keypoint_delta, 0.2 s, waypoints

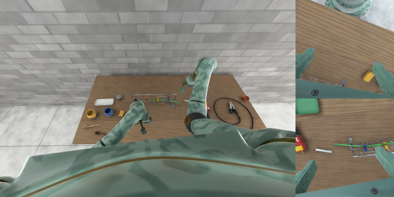R 286 540 397, 0 100 0, -99 0 -12, 110. L -49 646 201, 0 100 0, -99 0 -12, 110. Base. Camera 1703, 0 85 53, 100 0 0

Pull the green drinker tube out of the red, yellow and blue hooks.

R499500500 L499500500 B501471529
